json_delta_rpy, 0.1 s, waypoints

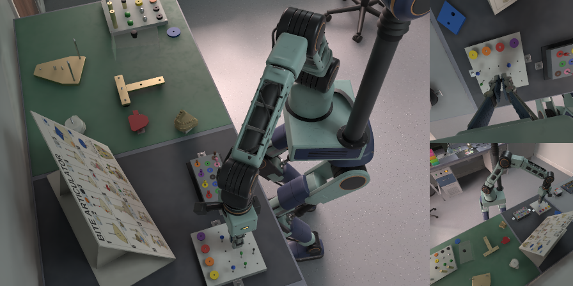R 280 478 63, 0 1 -100, 30 -95 -1, 6. Base. Camera 325 976 1138, 0 -60 -80, -100 1 -1

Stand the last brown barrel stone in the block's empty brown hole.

{"arm": {"position": {"x": 0.0, "y": 0.0, "z": 30.0}, "rotation": {"roll": -0.3, "pitch": -0.3, "yaw": -0.1}, "grip": 0.00}, "base": {"forward": 0.3, "left": 0.3, "turn_left": 0.0}}
